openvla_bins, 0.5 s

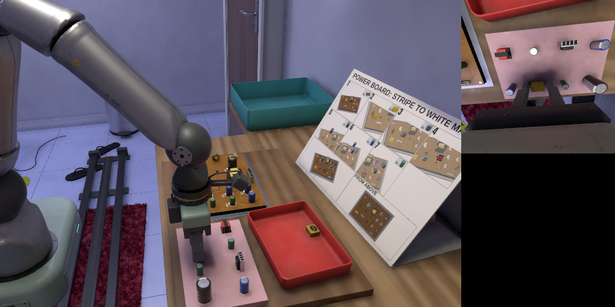R -66 181 724, 1 87 49, 21 48 -85, 37. Base. Camera 561, -1 -87 -49

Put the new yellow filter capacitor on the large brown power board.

128 121 124 128 128 128 54 128 128 128
